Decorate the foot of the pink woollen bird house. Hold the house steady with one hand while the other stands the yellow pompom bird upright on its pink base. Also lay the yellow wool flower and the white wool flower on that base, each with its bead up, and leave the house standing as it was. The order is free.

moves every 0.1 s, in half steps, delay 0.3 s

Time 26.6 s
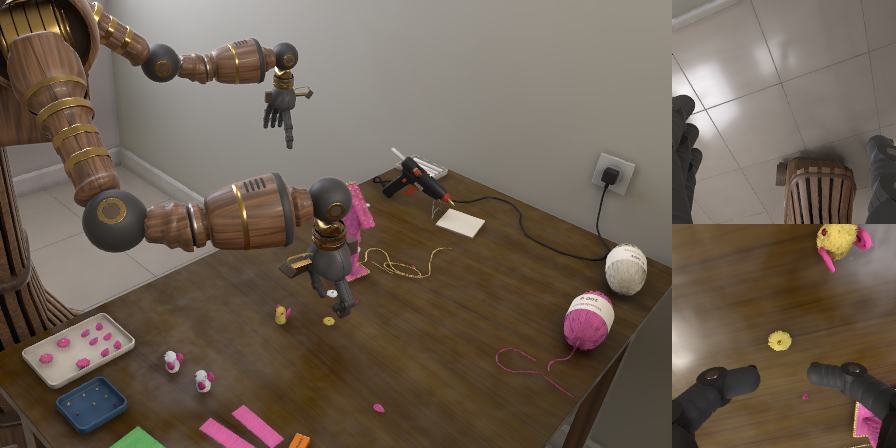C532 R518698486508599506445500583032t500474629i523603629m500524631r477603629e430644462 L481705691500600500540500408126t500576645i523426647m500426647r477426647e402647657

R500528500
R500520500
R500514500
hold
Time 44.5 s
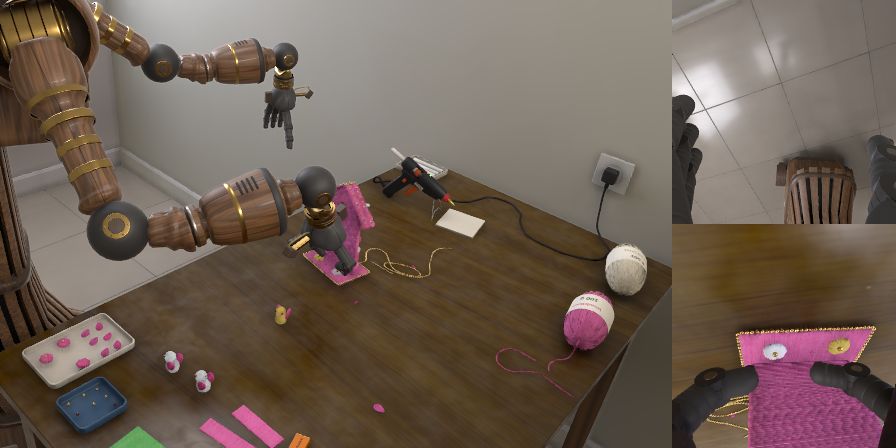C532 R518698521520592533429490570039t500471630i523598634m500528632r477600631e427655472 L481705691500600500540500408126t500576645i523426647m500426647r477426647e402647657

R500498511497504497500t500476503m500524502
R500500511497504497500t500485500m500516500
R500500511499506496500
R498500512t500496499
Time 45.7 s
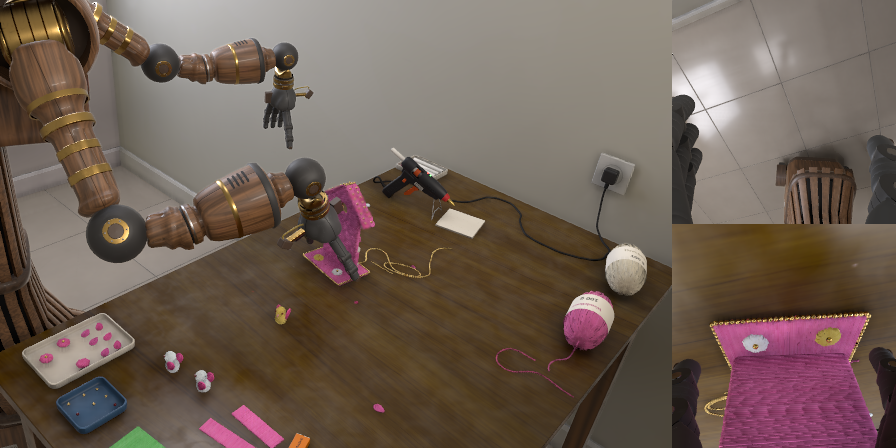C532 R518698527528592528436497577126t500424645i523598634m500574647r477601631e425660477 L481705691500600500540500408126t500576645i523426647m500426647r477426647e402647657

R498500507
R498500505497502499500
R500500504
R501500502499502498500
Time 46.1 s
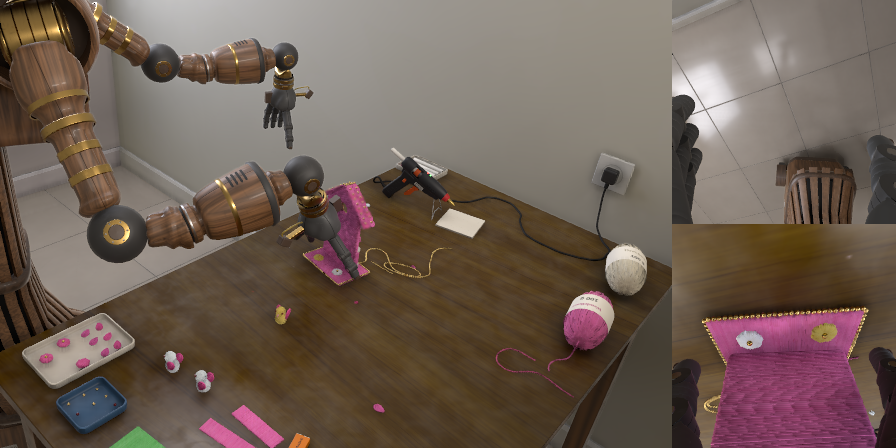C532 R519698529530591527438498578126t500424645i523598634m500574647r477601631e424661478 L481705691500600500540500408126t500576645i523426647m500426647r477426647e402647657

hold
R498498501
hold
hold
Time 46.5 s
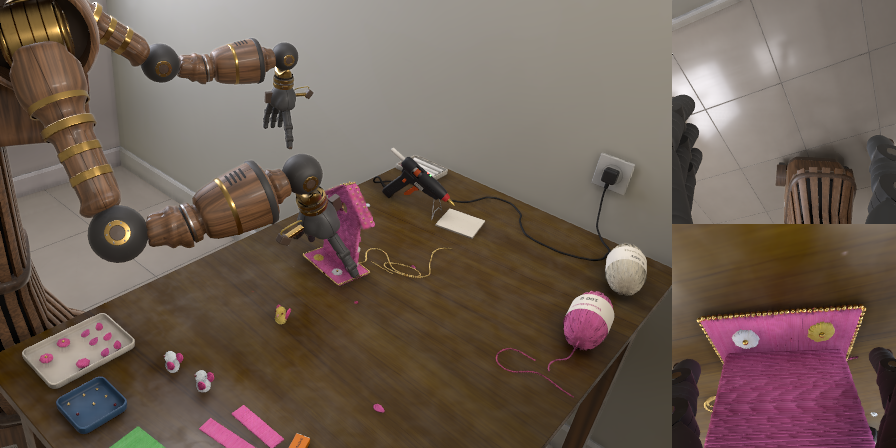C532 R519698530532592525439499579126t500424645i523598634m500574647r477601631e424662480 L481705691500600500540500408126t500576645i523426647m500426647r477426647e402647657

R500512500
R500524500
R498524501
R498518501
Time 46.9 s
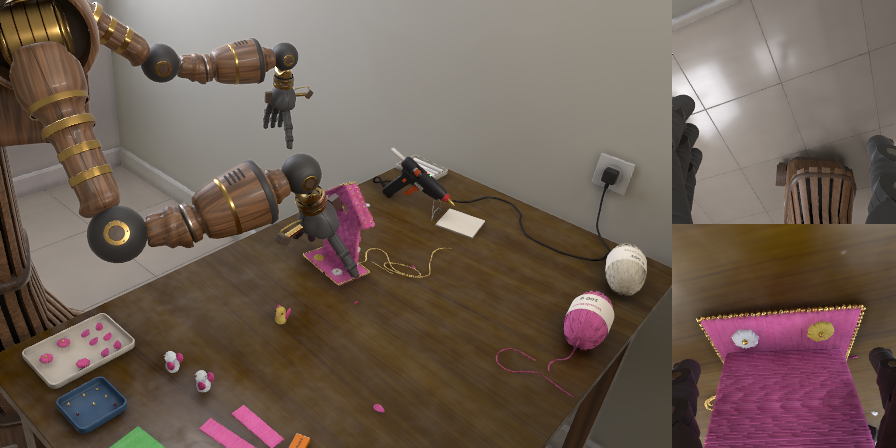C532 R519698530532591525439499579126t500424645i523598634m500574647r477601631e424662479 L481705691500600500540500408126t500576645i523426647m500426647r477426647e402647657

R498510501
R497502503
R496498506500502500500
R494498507
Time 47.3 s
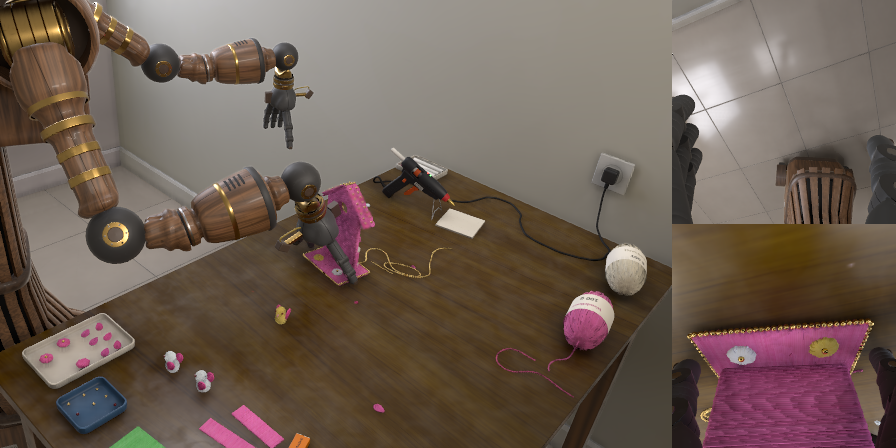C532 R518703530532591525439499579126t500424645i523598634m500574647r477601631e423664481 L481705691500600500540500408126t500576645i523426647m500426647r477426647e402647657

R493500509500502500500
R494500511500504500500
R493500514500506500500
R491498514500506500500t500502501
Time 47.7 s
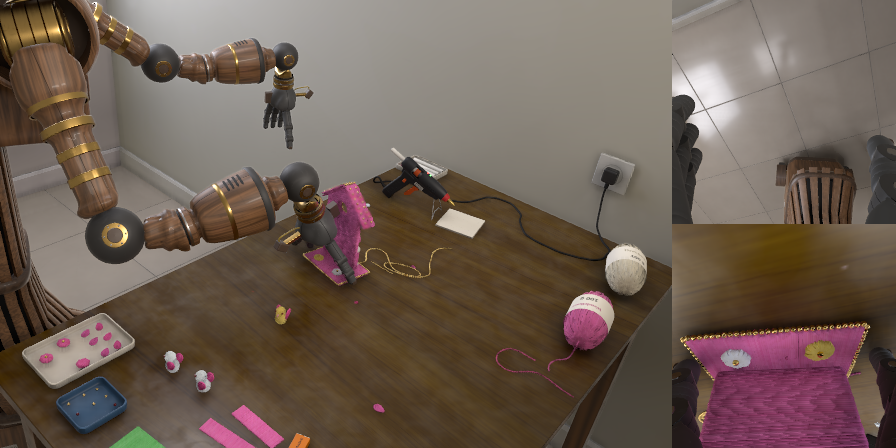C532 R518703531532591525439500580126t500424645i523598634m500574647r477601631e422664482 L481705691500600500540500408126t500576645i523426647m500426647r477426647e402647657

R491498516500506500500t500503501
R492500518500506500500
R492500518500508500500t500503501
R492498518500508500500t500503501
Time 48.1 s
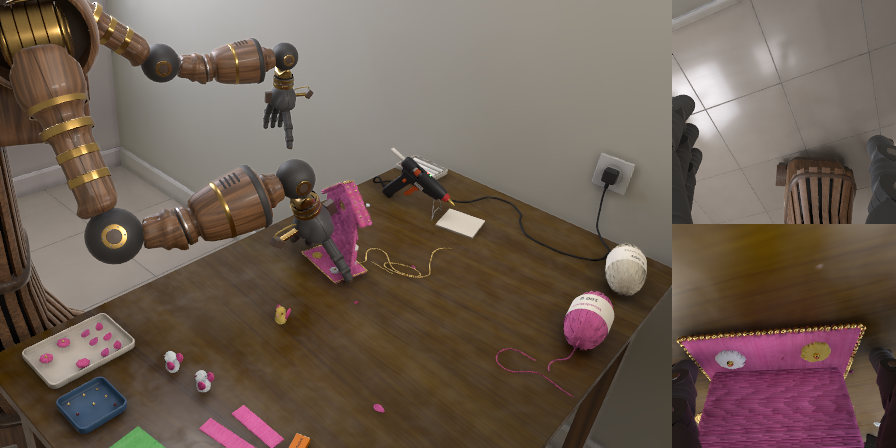C532 R516703534533591523443500582126t500422644i523598634m500574647r477601631e421666484 L481705691500600500540500408126t500576645i523426647m500426647r477426647e402647657

R491498516500506500500t500504502
R491500516502506499500
R492500518502506499500
R492500518500506500500
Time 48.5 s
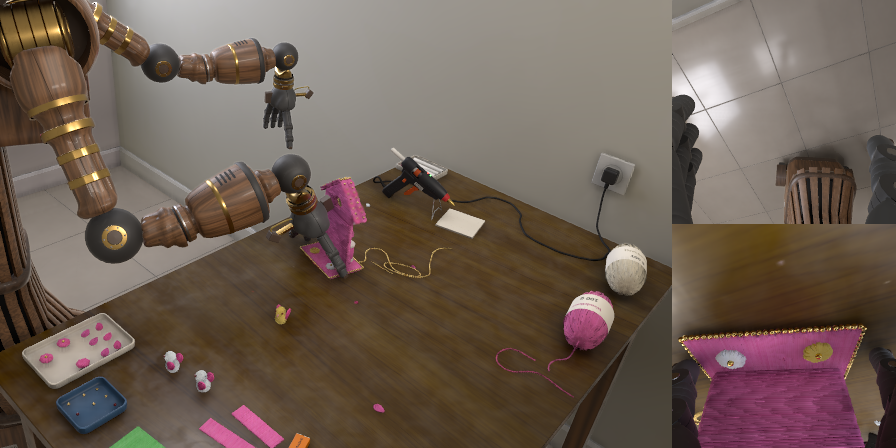C532 R515703537534591521447500585126t500423644i523598634m500574647r477601631e419669488 L481705691500600500540500408126t500576645i523426647m500426647r477426647e402647657

R493500520501508502500
R493500520501508502500
R492500518500506500500t500505502
R494500517500506500500
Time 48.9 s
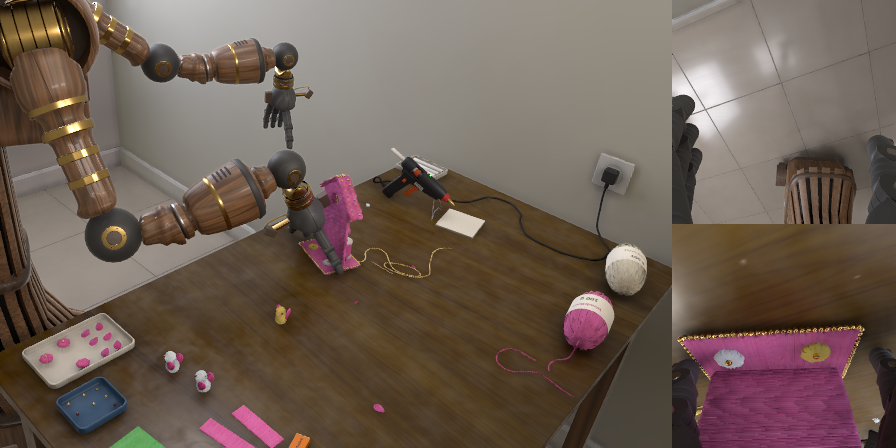C532 R513703541536591520451500587126t500423644i523598634m500574647r477601631e418671492 L481705691500600500540500408126t500576645i523426647m500426647r477426647e402647657

R494500517500506500500
R495500519500506500500t500505502
R493500520503508501500
R493500520503508501500
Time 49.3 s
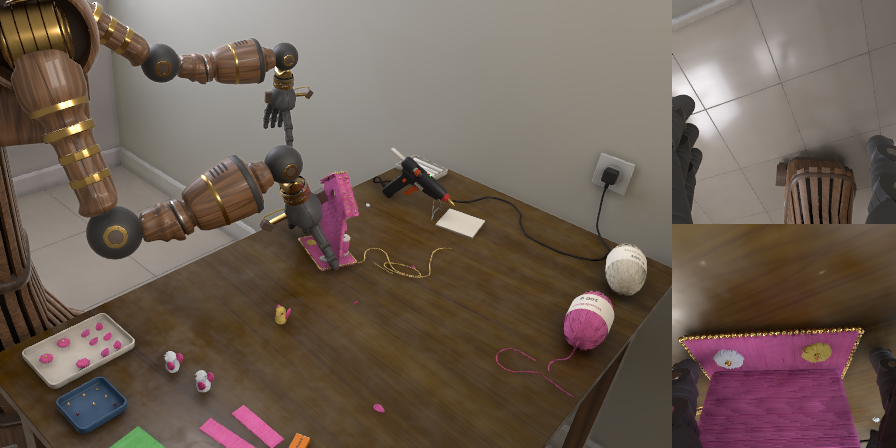C532 R512703545537591518456500590126t500423645i523598634m500574647r477601631e417673497 L481705691500600500540500408126t500576645i523426647m500426647r477426647e402647657

R495500519500506500500
R495500519500506500500t500505502
R495500519500506500500
R495500519500506500500
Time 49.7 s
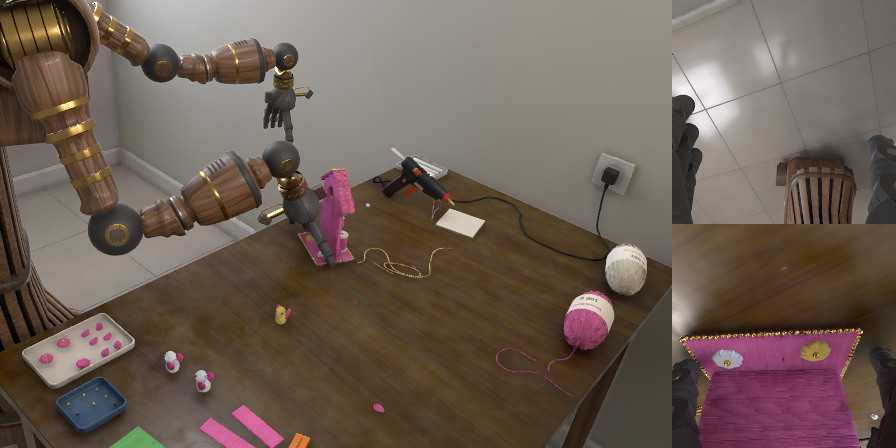C532 R511703549537591516461500592126t500424645i523598634m500574647r477601631e415675503 L481705691500600500540500408126t500576645i523426647m500426647r477426647e402647657

R497500519501508502500
R497500519503508501500
R497500519502506499500
R495500521500506500500
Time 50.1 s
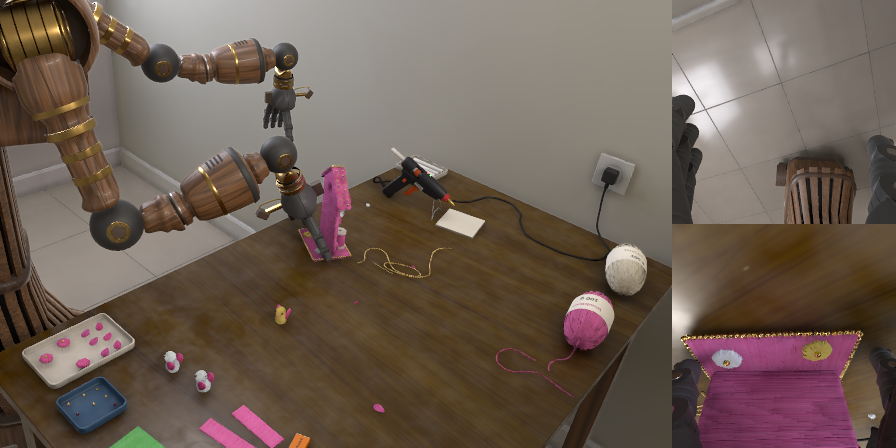C532 R510703552538591514465500594126t500424645i523598634m500574647r477601631e414677509 L481705691500600500540500408126t500576645i523426647m500426647r477426647e402647657

R495500521500506500500
R497502520500506500500
R498500518500508500500
R497500520503508501500
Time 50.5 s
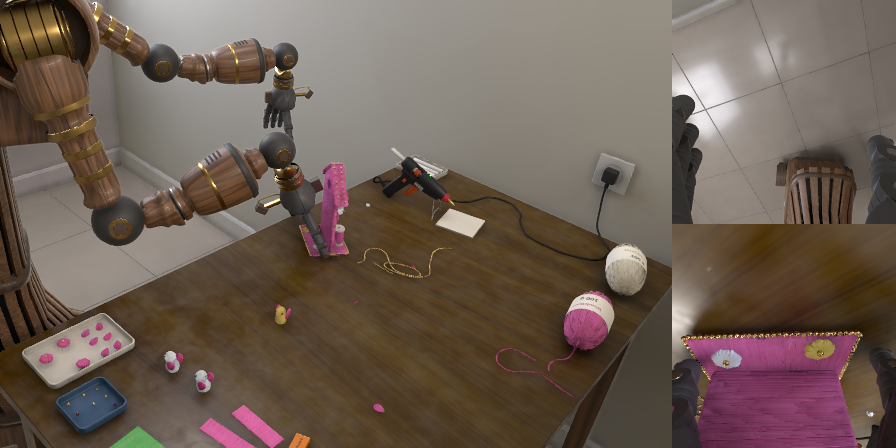C532 R509703556539591512470500595126t500424645i523598634m500574647r477601631e413678515 L481705691500600500540500408126t500576645i523426647m500426647r477426647e402647657

R497500520503506501500
R497500520500506500500
R497502520500506500500
R499502520502506499500
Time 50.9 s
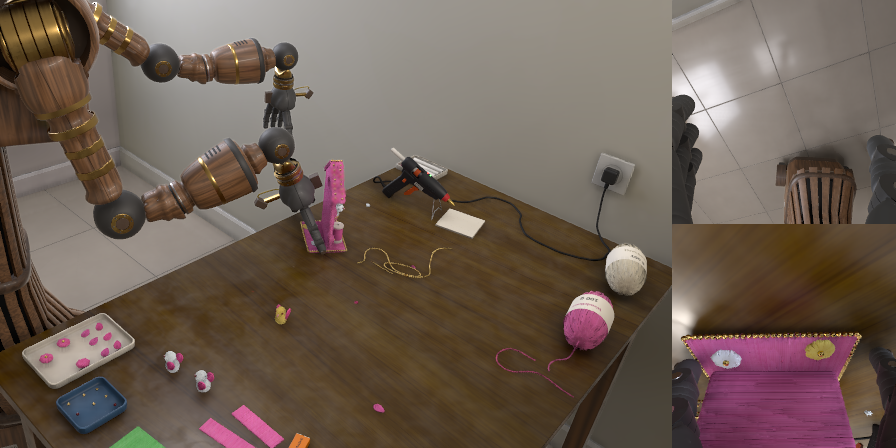C532 R509703560539591510476500597126t500424645i523598634m500574647r477601631e412678521 L481705691500600500540500408126t500576645i523426647m500426647r477426647e402647657

R499500520503506501500
R498500518501506502500
R500502515500506500500
R500502515502504499500
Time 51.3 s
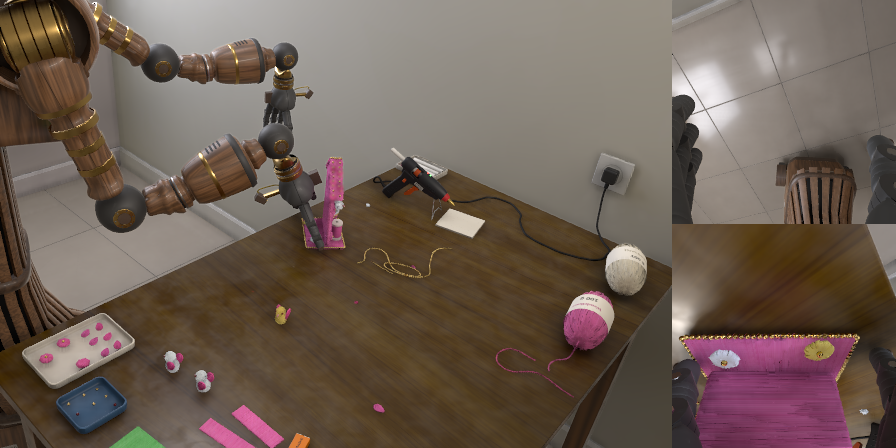C532 R508703564540591508480500598126t500424645i523598634m500574647r477601631e411678527 L481705691500600500540500408126t500576645i523426647m500426647r477426647e402647657

R498500512502504499500t500506502
R499500509
R500502506
hold
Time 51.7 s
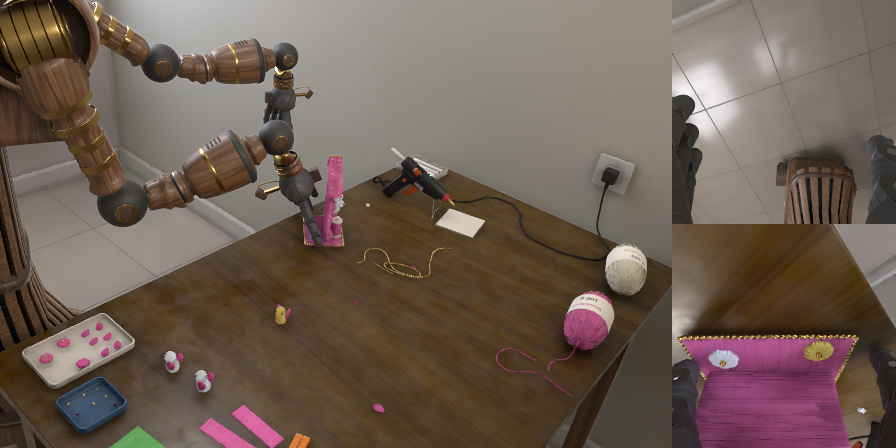C532 R508703568540591506484500599126t500423644i523598634m500574647r477601631e410678531 L481705691500600500540500408126t500576645i523426647m500426647r477426647e402647657

R500500500
R501496497t500506503
R501488497
R502480499
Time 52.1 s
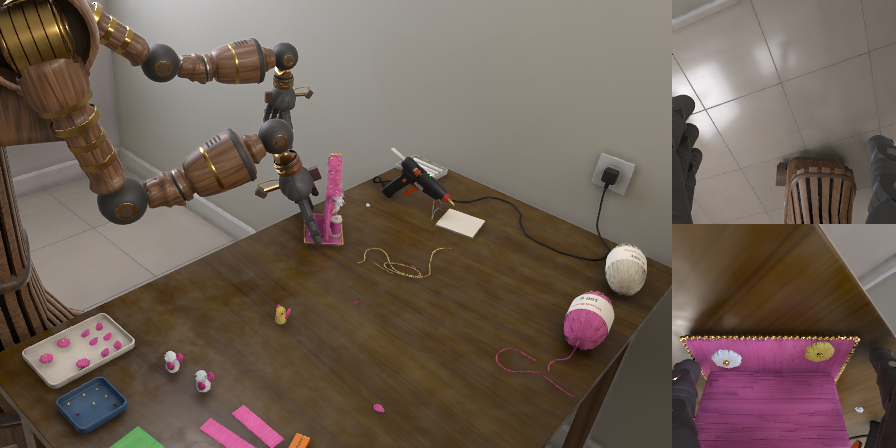C532 R508703569541591506486500599126t500424645i523598634m500574647r477601631e410678533 L481705691500600500540500408126t500576645i523426647m500426647r477426647e402647657

R500472500501502502500t500501500
R499470498t500496498
R499480498500500500500
hold
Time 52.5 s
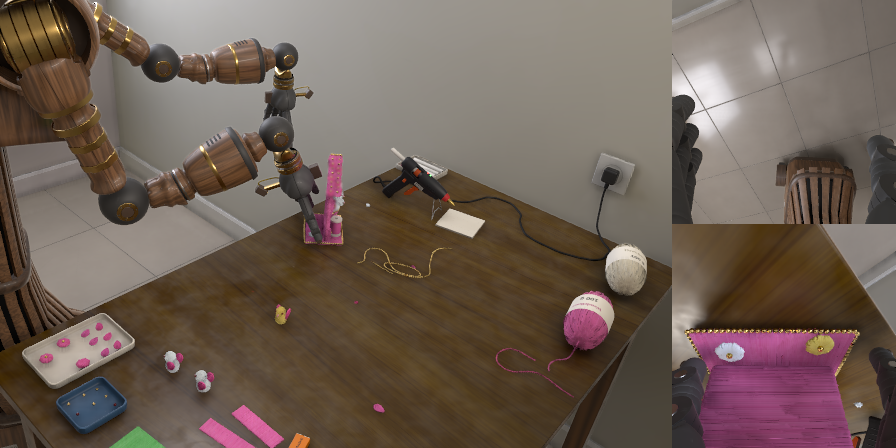C532 R508701568541591506485500599126t500429647i523598634m500574647r477601631e411677533 L481705691500600500540500408126t500576645i523426647m500426647r477426647e402647657

Rt500498499
hold
R497498499t500504500m500496500r500501499 L499498498t500496500i500504500m500504500r500504500
R486492497t500512500m500488500 L505494485498506494500t500488500i500512500m500512500r500512500
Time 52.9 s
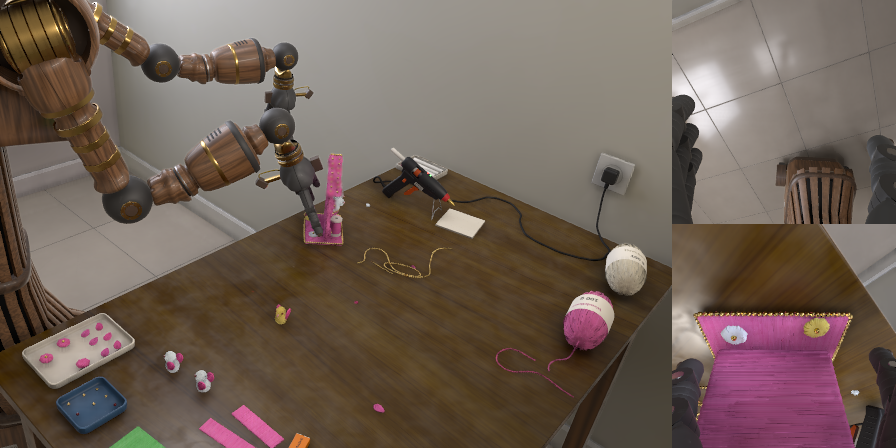C532 R508697568540591506486500599126t500425645i523598634m500574647r477601630e413677533 L481705691500600500540500408126t500576645i523426647m500426647r477426647e402647657

R469486493t500512500m500488500 L509488468495514487500t500488500i500512500m500512500r500512500
R457482483500504500500t500510500m500489500r500502498 L514482454493520481500t500490500i500511500m500511500r500511500
R454480471500510500500t500507500m500489500 L519478445491524478500t500493500i500511500m500511500r500511500
R460486460500522500500t500506500m500489500 L522478437490528476500t500494500i500511500m500511500r500511500
R469492450500532500500t500506499m500489499 L524478435490528476500t500494500i500511500m500511500r500511500
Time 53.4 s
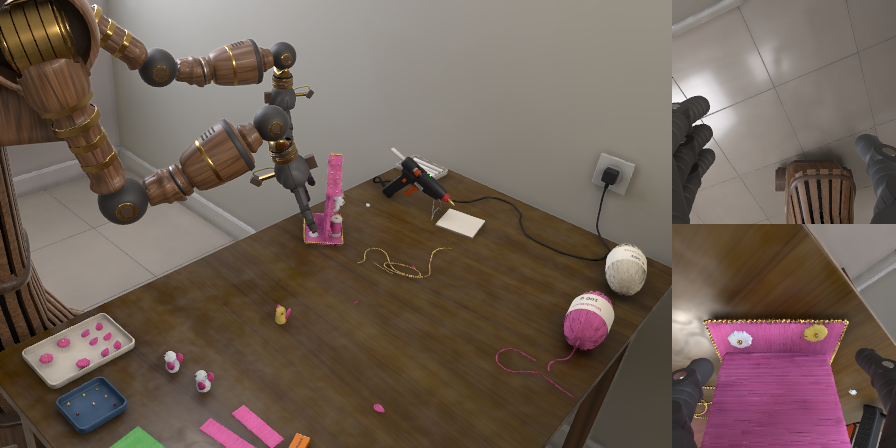C532 R505695568540591506486500599111t500434646i523598634m500564647r477600631e410678533 L482704688505600498535496407112t500566645i523436647m500436647r477436647e401650655

R477498442501536502500t500506499m500489498 L522478437490528476500t500493500i500511500m500511500r500511500
R482502438503538501500t500507499m500488493 L522478437490528476500t500492499i500511500m500511500r500511500
R484502438502538499500t500508500m500487488 L524478437490528474500t500491499i500511500m500511500r500511500
R485502439500536500500t500509500m500487486 L522478437490528474500t500491500i500510500m500510500r500510500
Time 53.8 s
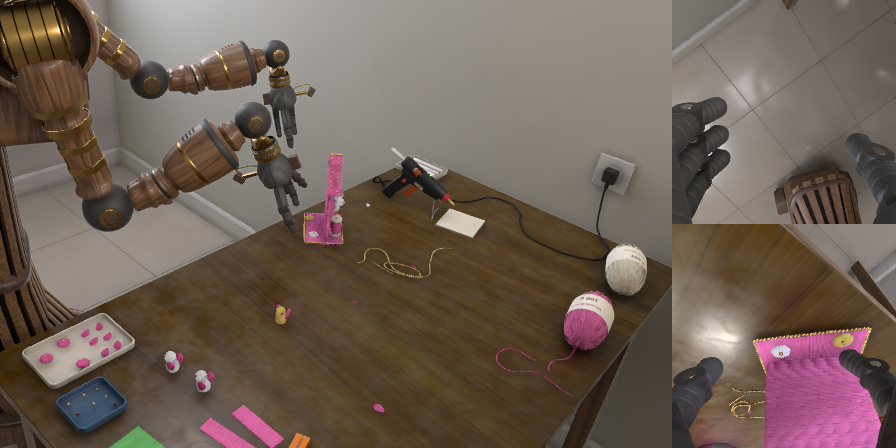C532 R496692558541591499505499600088t500443645i523598634m500549646r477600632e404680529 L488698673522597487512484402090t500558646i523451647m500451647r477451647e397656649

R486502443500536500500t500509496m500496493 L522476437490526476500t500490500i500505500m500505500r500505500
R489502444500538500500t500509493m500497495 L523478439490526476500t500490500i500504500m500504500r500504500
R492502443501538502500t500509490m500498498 L523478439490528474500t500490500
R494502442501536502500t500512487 L524480437488528475500t500499500i500501500m500501500r500501500
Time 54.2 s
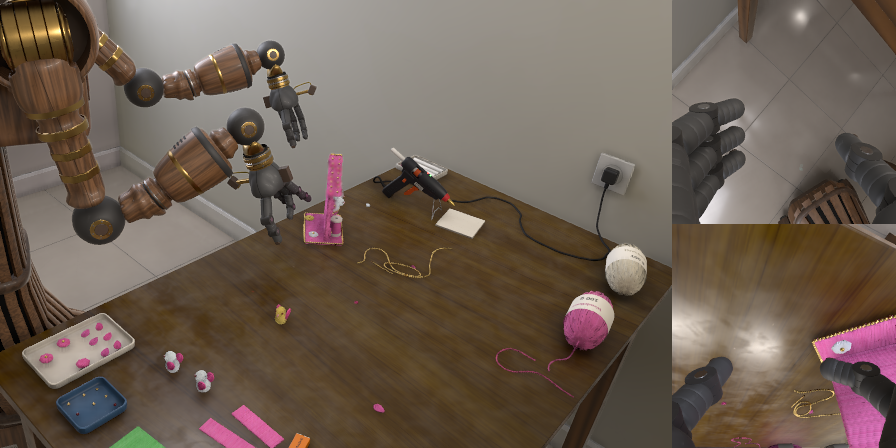C532 R492693544539591489532498595063t500451645i523598634m500532633r477600632e402681518 L493693659536590475488478403068t500549645i523463647m500463647r477463647e394660644

R496504441500536500500t500510495m500497499r500502498 L524480437489528477500t500495499i500505499m500505499r500505499
R498502441500538500500t500507500i500502498m500489496r500500499 L525478438490528476500t500497500i500501500m500501500r500501500
R500502440503538501500t500498500i500505495m500499500r500503497 L523478439490528474500t500495500
R501502437503536501500t500499496m500502501 L525478438490528474500t500494500i500502500m500502500r500502500
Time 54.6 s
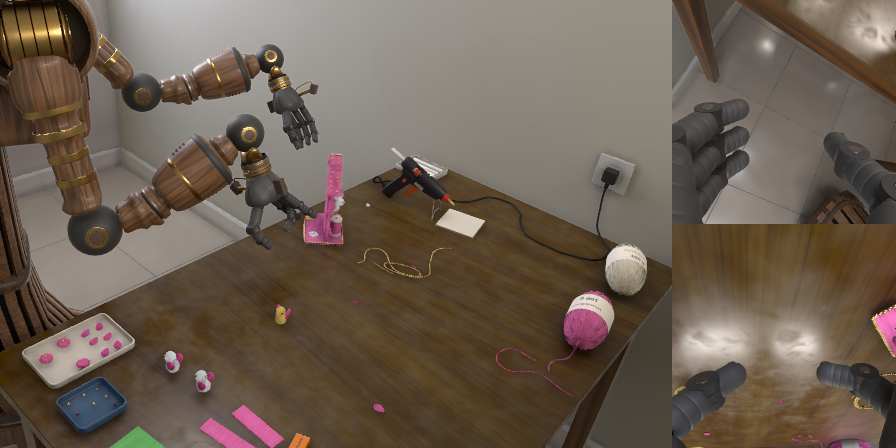C532 R491693531534592479557497582047t500465633i523598634m500530631r477600632e404679507 L498689645545580459464475410058t500541645i523465647m500465647r477465647e394661640

R503502436500536500500t500500495i500506495 L524478437490528476500t500498500i500499500m500499500r500499500
R506502435500538500500t500500499i500505496m500498499r500503497 L524478437490528476500t500499500
R508502432500538500500t500505501i500501499m500489496r500500499 L525478438490528476500
R509502432503536501500t500499501i500502498m500499500r500503497 L525478438490526474500
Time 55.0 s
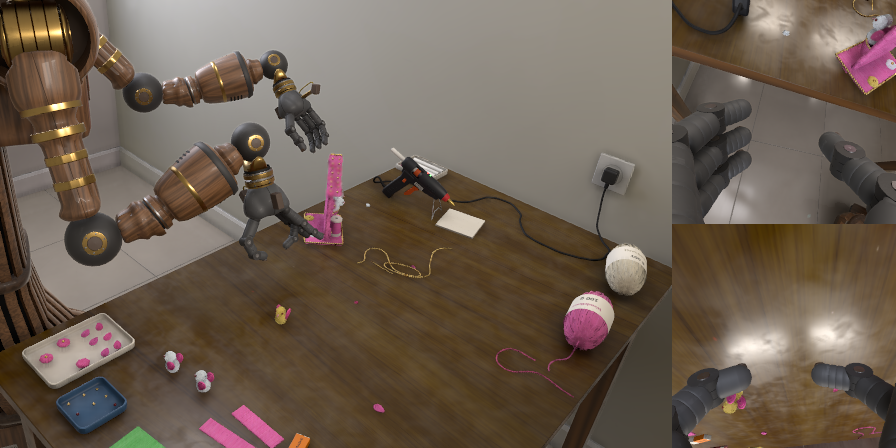C532 R490694518527592471578497563042t500467631i523598633m500528630r477599632e408675492 L504684631548567444441478422051t500536645i523467647m500467647r477467647e395660636

R511502431503536501500t500501499m500505502r500502498 L525478438490528474500
R513502430500538500500r500503498 L525478438490528476500
R515502434500536500500t500500499 L524480441490526476500
R516502438502534499500r500504497 L523482444491524478500
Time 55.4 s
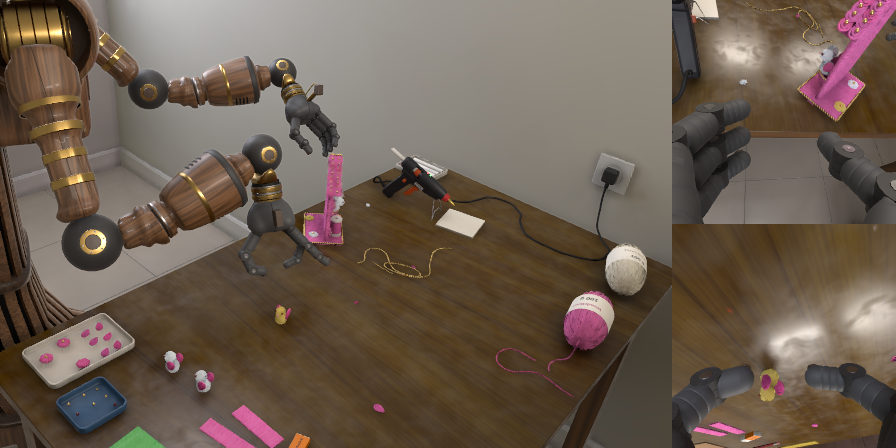C532 R492695503518592466592497539036t500469630i523601631m500523629r477597634e413666478 L509679617546553429423485438052t500536645i523466647m500466647r477466647e400657634

R514500447502530499500r500505496 L521482451492522480500
R510500455500526500500 L518484458493518483500
R508500467500520500500 L513488467495514487500
R506500476500514500500 L508492477496510491500
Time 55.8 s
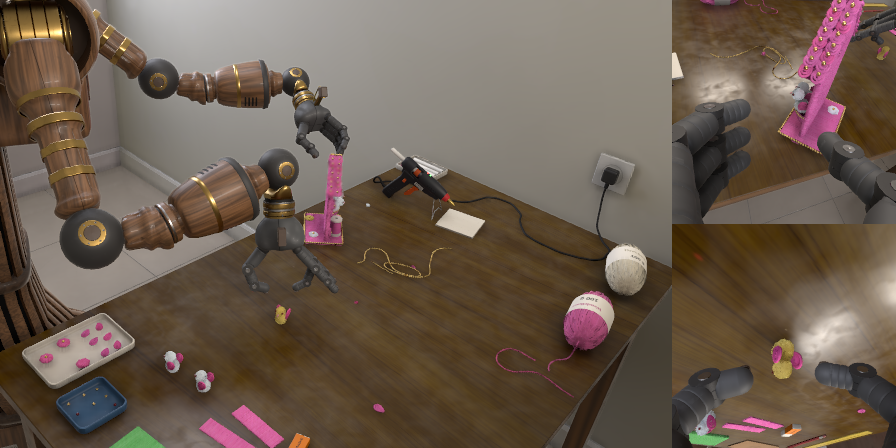C532 R495695489508593463599496513042t500469629i523602629m500529631r477600632e418656467 L515674604540541418411496455052t500536645i523466647m500466647r477466647e407649633

R501500487 L504496488499506496500
R499500496500502500500
hold
hold
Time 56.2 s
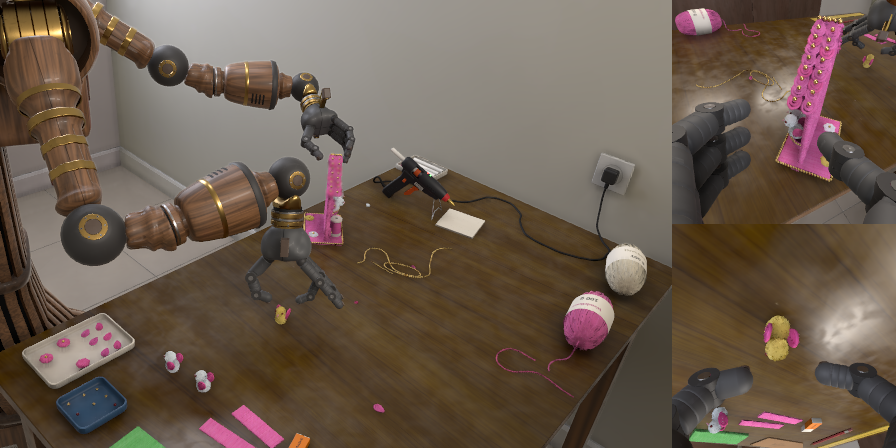C532 R497696482503593462600497499043t500469629i523602629m500529631r477603629e420652463 L517672597535534413407503464052t500536645i523466647m500466647r477466647e413640634

hold
hold
hold
R501500502
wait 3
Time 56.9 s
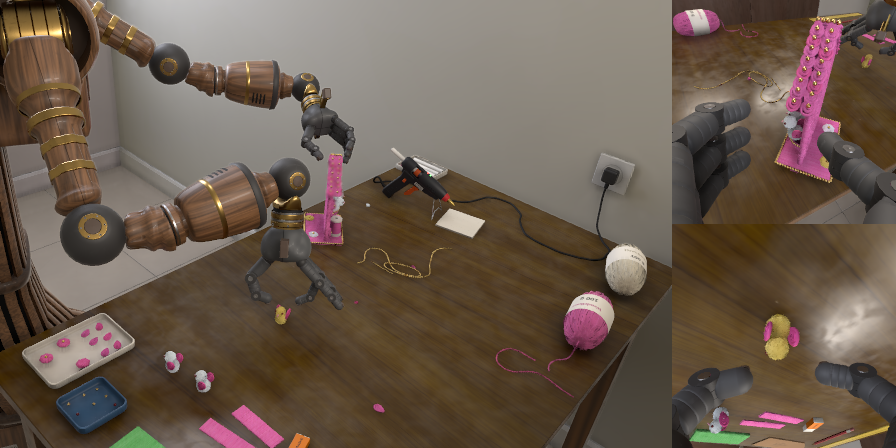C532 R496696482503593462600497499043t500469629i523602629m500529631r477603629e420652463 L517672597534535413407503465052t500536645i523466647m500466647r477466647e413639634

R498504501502514499500 L499498487500502500500
R498512501504528499500 L500498474500504500500
R500518500504530499500 L500498468499506498500
R499522498503522501500 L500500468500506500500
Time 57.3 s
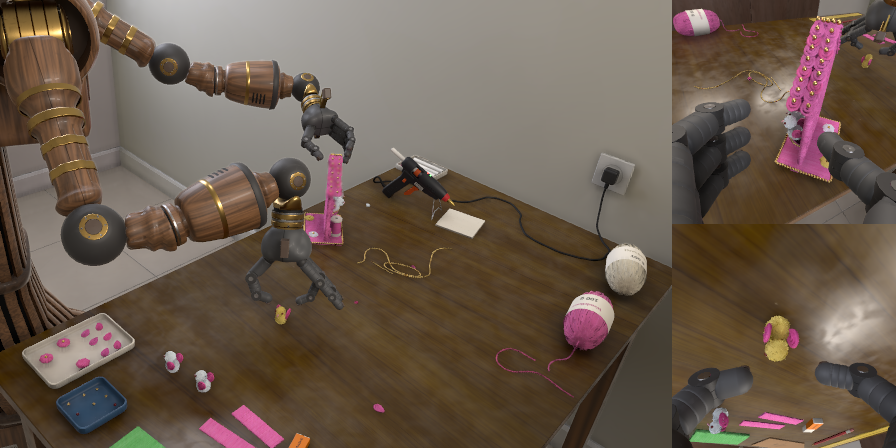C532 R497696482503593462600497499043t500469629i523602629m500529631r477603629e420652463 L517672597534535413407503465052t500536645i523466647m500466647r477466647e413639634

R498524501503512501500 L499498470500506500500
R500524500 L499498475
R500520500499500498500 L499500481500504500500
R500514500 L501500487
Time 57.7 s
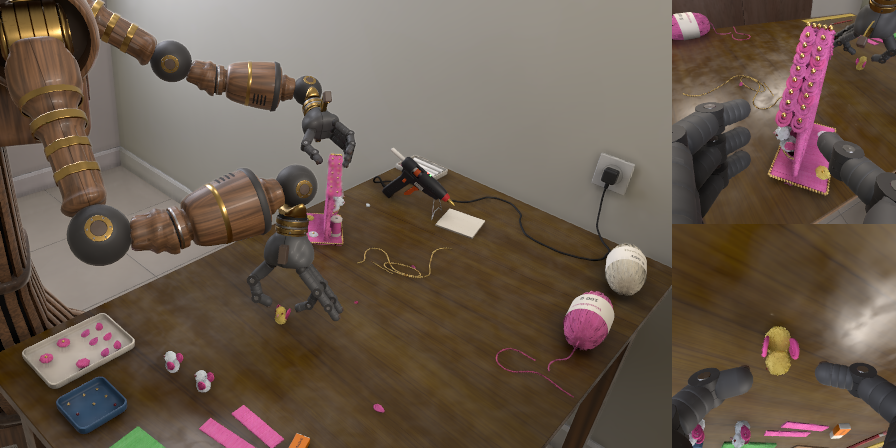C532 R496700482496593465598497479043t500469629i523602629m500529631r477603629e421654466 L517672591531534411405503468052t500536645i523466647m500466647r477466647e415636632

R500508500
L499500498
hold
hold
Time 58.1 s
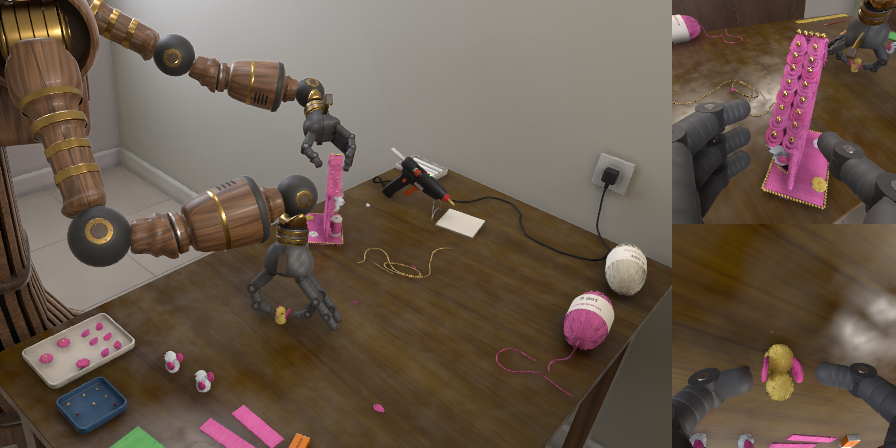C532 R496704482496594465597496478043t500469629i523602629m500529631r477603629e421656468 L517672586528534410404503471052t500536645i523466647m500466647r477466647e417632631

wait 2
Rt500506500m500495500 L498498501501500504500t500491500i500509500m500509500r500509500
L498498501506500509500t500488500i500512500m500512500r500512500
Rm500495500 L500500500506500510500t500488500i500512500m500512500r500512500
Rt500504500m500495500 L502498499506500509500t500497499i500501499m500501499r500501499
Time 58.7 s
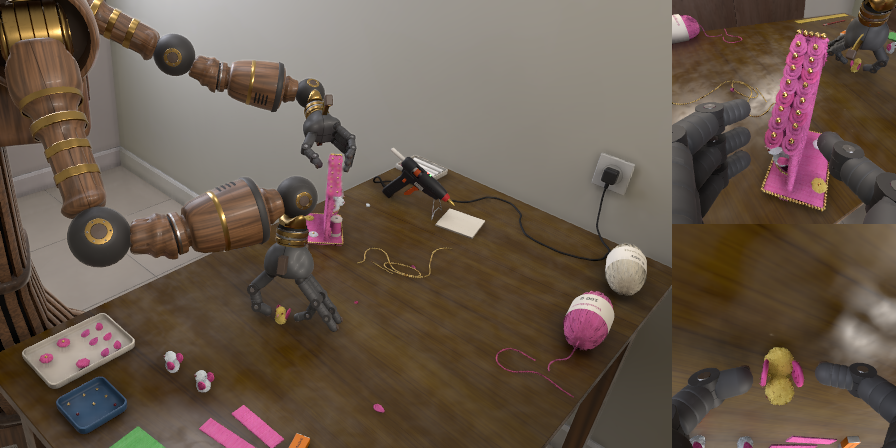C532 R496705482496594465597496478043t500469629i523602629m500529631r477603629e420656468 L517672586528534410404503471052t500536645i523466647m500466647r477466647e417632631

Rm500495500 L500500500504500505500t500497499i500501499m500501499r500501499
Rm500495500 Li500501500m500501500r500501500
Rt500503500m500495500 Lt500497499i500503500m500503500r500503500
Rt500503500m500495500 Lt500498500
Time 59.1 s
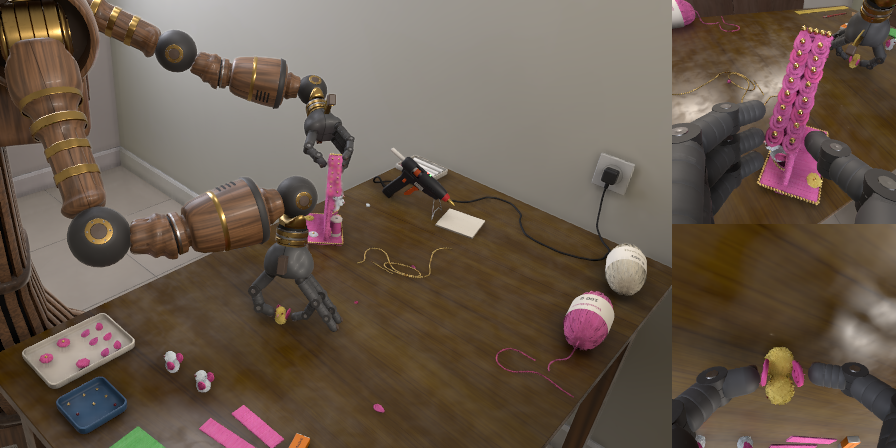C532 R496705482496594465597496478032t500474629i523602629m500524631r477603629e420656468 L517672586526539412404498471030t500525645i523477647m500477647r477477647e419629631

Rt500504500m500495500 L500498500t500498500
Rt500504499m500495500
Rt500500499i500499501m500498499r500498501
Ri500496503r500497503
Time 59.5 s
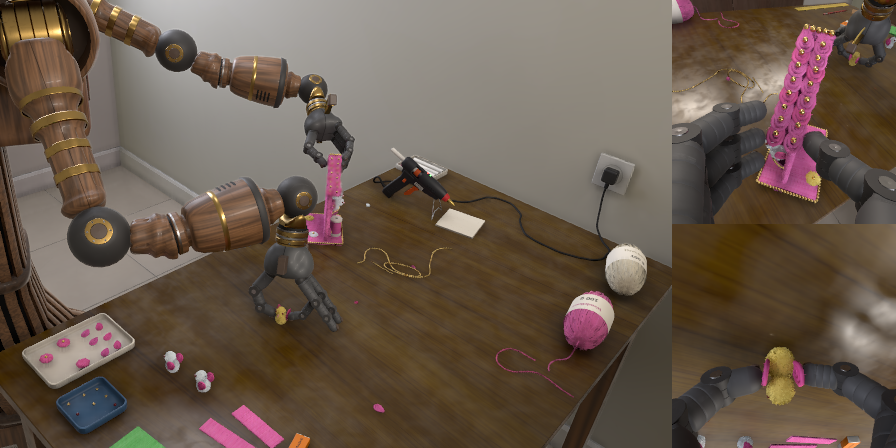C532 R496705482496594465597496478023t500477630i523602629m500518631r477603629e420656468 L517672586526540412404497471028t500523644i523478646m500478646r477478646e419630631

Ri500495504r500495504
Rt500502499i500495504m500497499r500495504
Rr500497503
Ri500497502r500498502
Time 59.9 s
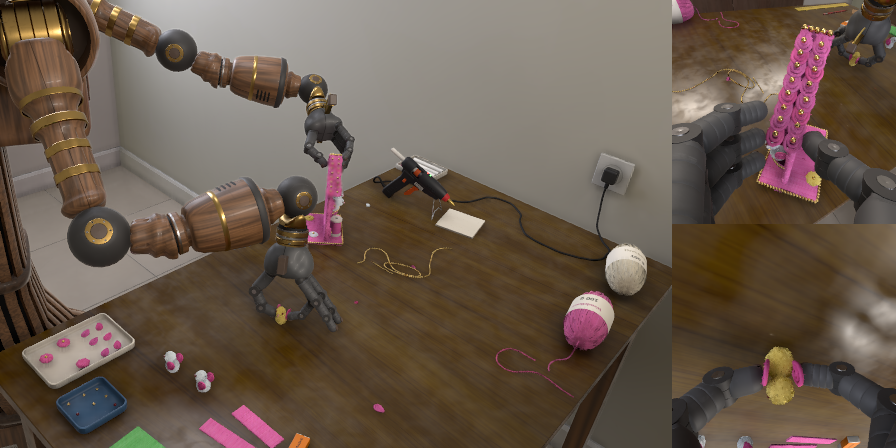C532 R496705482496594465597496478021t500478629i523601630m500516631r477601630e420656468 L517672586526540412404497471027t500523644i523479646m500478646r477479646e419629631

hold
Rr500500499
R498498501500498500500r500501499
R498488501500492500500
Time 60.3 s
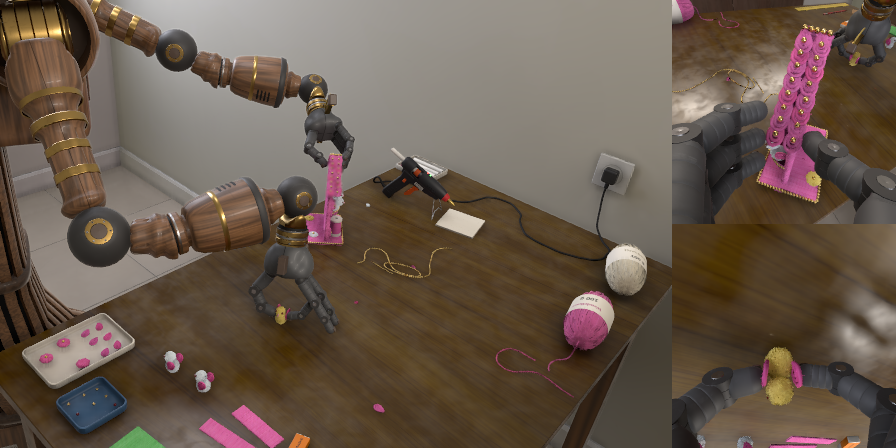C532 R496705482496594465597496478020t500478629i523596634m500516631r477597634e420656468 L517672586526540412404498471027t500523644i523479646m500478646r477479646e419629631

R498478501500484500500r500499501
R497472503500474500500
R497470510500464500500
R498472518500462500500
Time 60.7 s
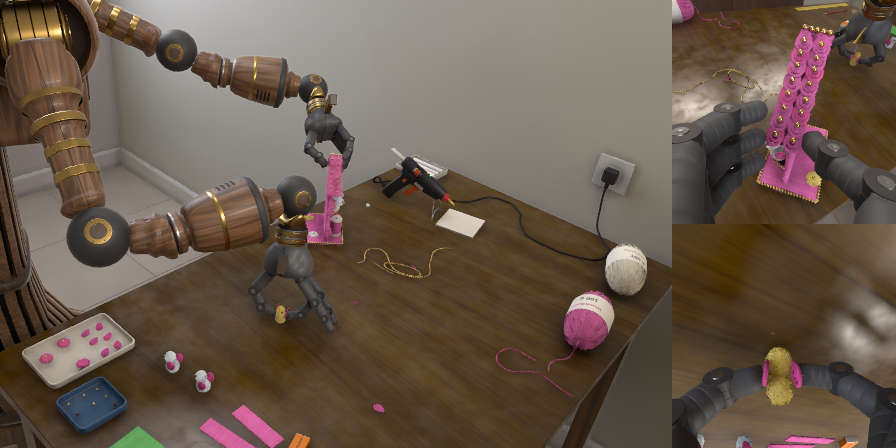C532 R496704482497594465598496481020t500478629i523595635m500515631r477597633e420656467 L517672586526540412404497471027t500523644i523479646m500478646r477479646e419629631

R500478526500462500500
R501484534500462500500
R500490543500462500500
R500496548500462500500
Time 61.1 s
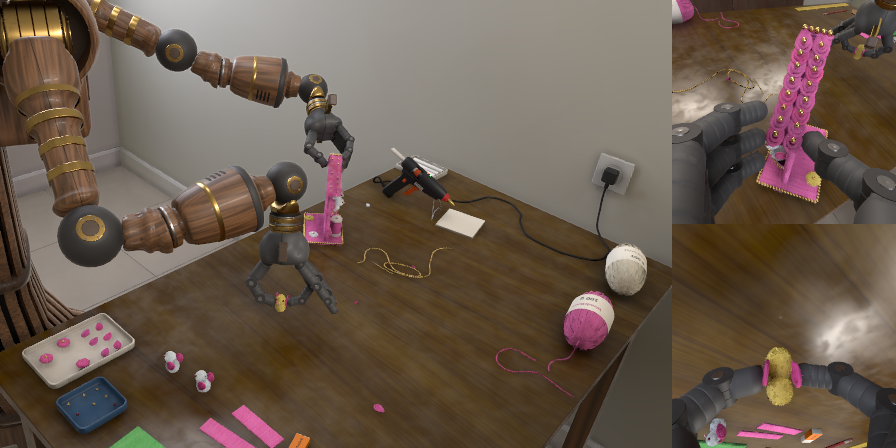C532 R496698484505594465600496504019t500478629i523595635m500515631r477596635e419652463 L517672586526540412404498471027t500523644i523479646m500478646r477479646e419629631

R498498548500462500500
R498498548499462498500
R500500548499464498500
R499500546500464500500
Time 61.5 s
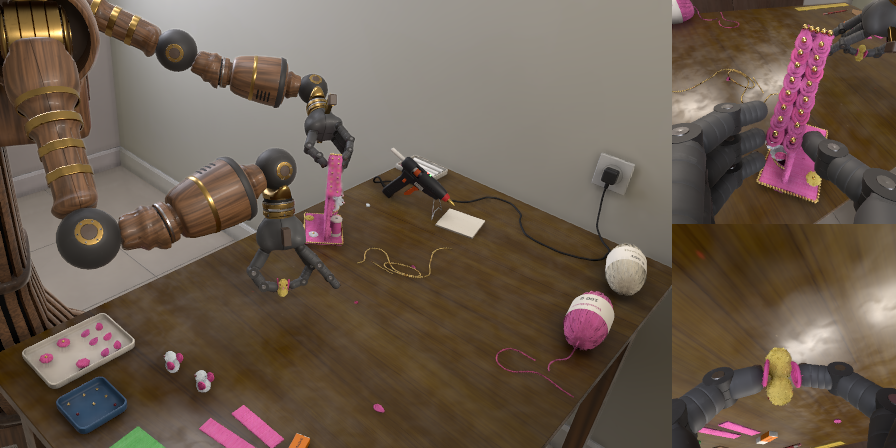C532 R496696493515593468594496533019t500478629i523595635m500515631r477595635e417656465 L517672586526540412404497471027t500523644i523479646m500478646r477479646e419629631

R499498546500462500500
R500500548500462500500
R500500548499462498500
R499498546499462498500
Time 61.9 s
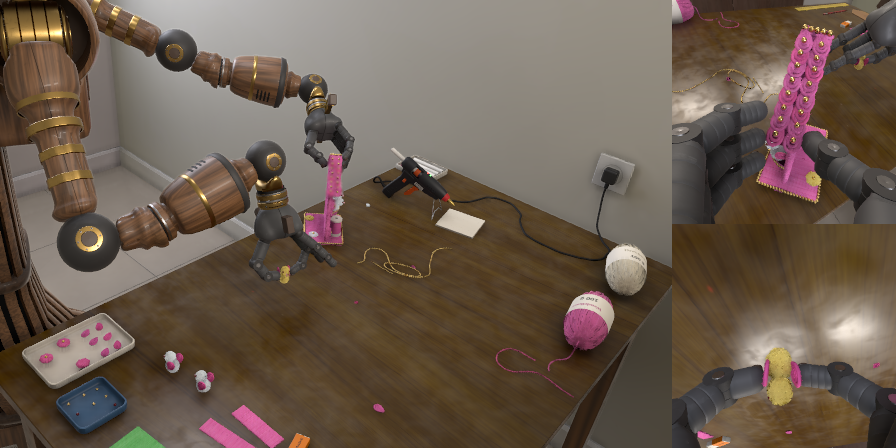C532 R497695504524593473581496558019t500478629i523595635m500515631r477595635e414662471 L517672586526540412404498471027t500523644i523479646m500478646r477479646e419629631

R499498546500462500500
R500500548500462500500
R501500547500462500500
R501498545500462500500
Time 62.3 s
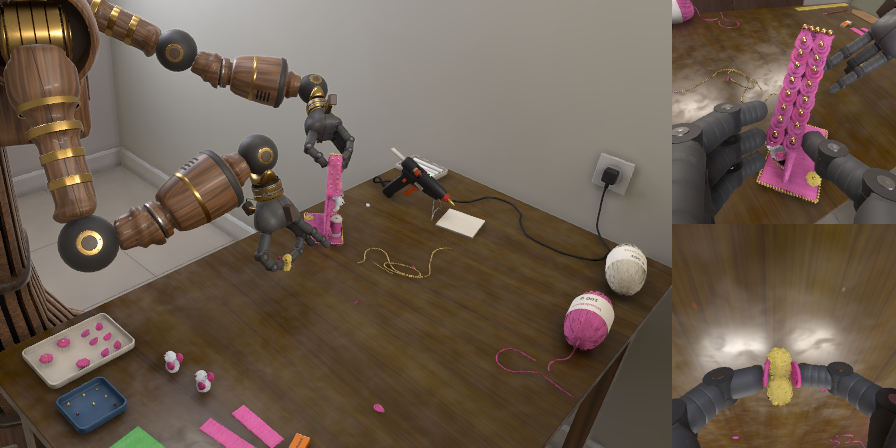C532 R497695514531593481561496579019t500478629i523595635m500515631r477595635e412667478 L517672586526540412404497471027t500523644i523479646m500478646r477479646e419629631

R501498545499462498500
R500498548499462498500
R500498549500462500500
R504500548500462500500
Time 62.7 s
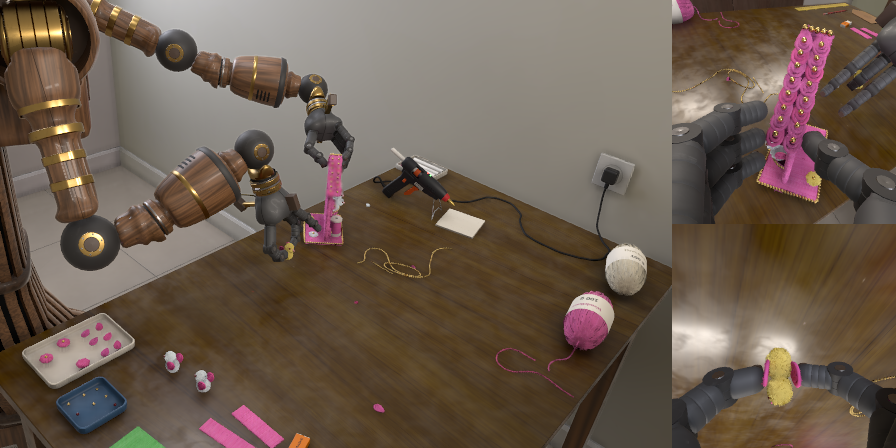C532 R497695524535593490536496593019t500478629i523595635m500515631r477595635e410671484 L517672586526540412404497471027t500523644i523479646m500478646r477479646e419629631

R504500548500464500500
R505498550502466499500
R506498553502470499500
R510500563500482500500
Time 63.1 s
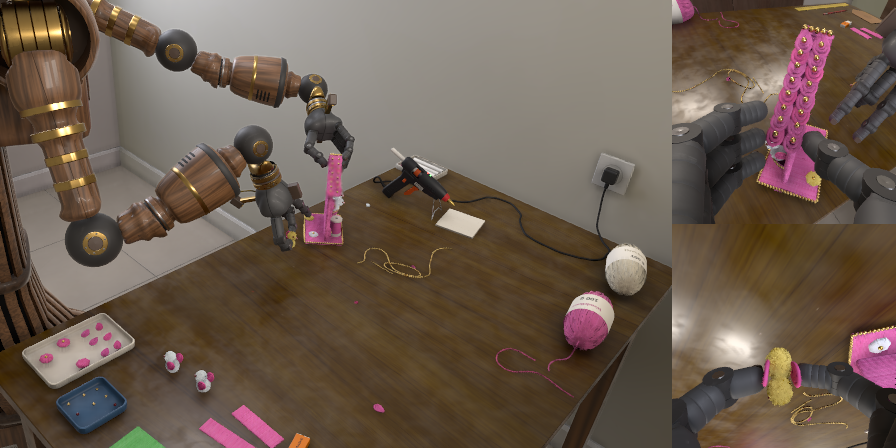C532 R497695535537593500508497600019t500478629i523595635m500515631r477595635e409674492 L517672586526540412404498471027t500523644i523479646m500478646r477479646e419629631

R515500571
R517500571
R517500564
R517504554
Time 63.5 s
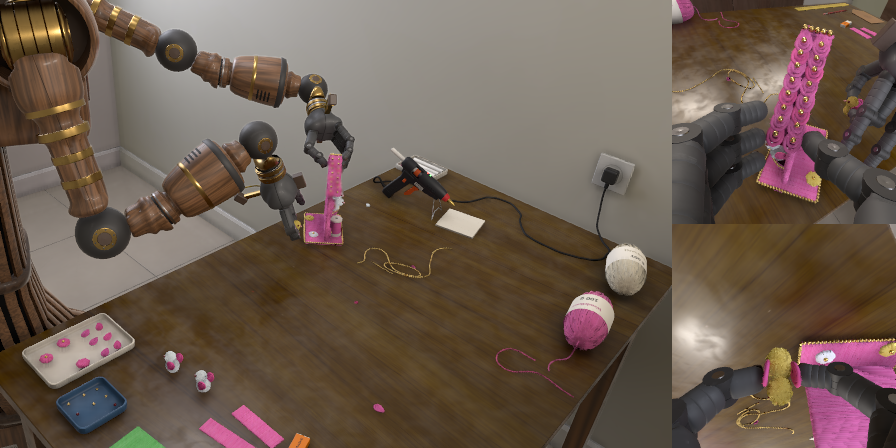C532 R499695547537593508487496599019t500478629i523595635m500515631r477595635e410677504 L517672586526540412404498471027t500523644i523479646m500478646r477479646e419629631

R518508546
R518514536
R517518528
R517520515
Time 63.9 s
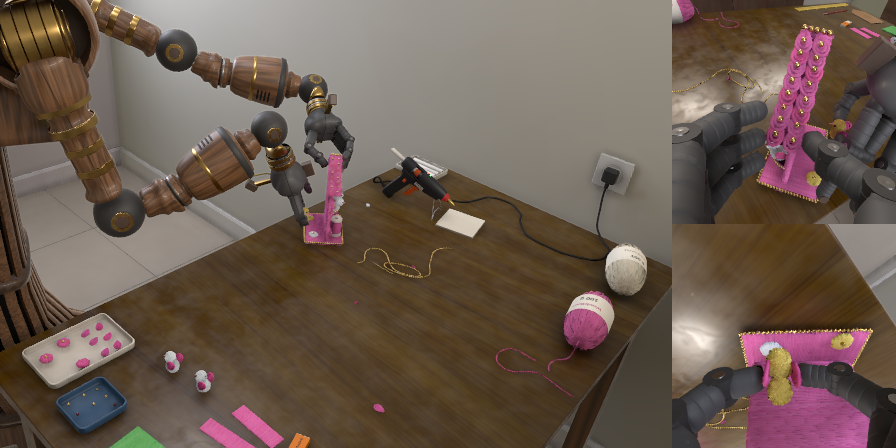C532 R503696561536593508487496599019t500478629i523595635m500515631r477595635e411678524 L517672586526540412404498471027t500523644i523479646m500478646r477479646e419629631

R513522506
R509518501
R507512502
hold
